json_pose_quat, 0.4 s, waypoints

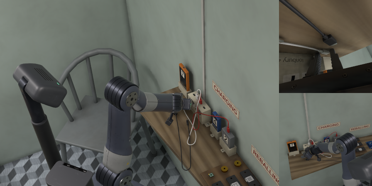R 545 -71 16, 69 16 -71, -22 98 0, 25. Base. Camera -796 -705 1475, 62 39 -68, 44 -89 -11
{"arm": {"position": [0.545, -0.071, 0.016], "rotation": [0.378, -0.103, 0.919, 0.042], "gripper": 0.025}, "base": [0.000, 0.000, 0.000]}

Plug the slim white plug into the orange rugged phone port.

{"arm": {"position": [0.545, -0.071, 0.015], "rotation": [0.377, -0.103, 0.920, 0.041], "gripper": 0.022}}
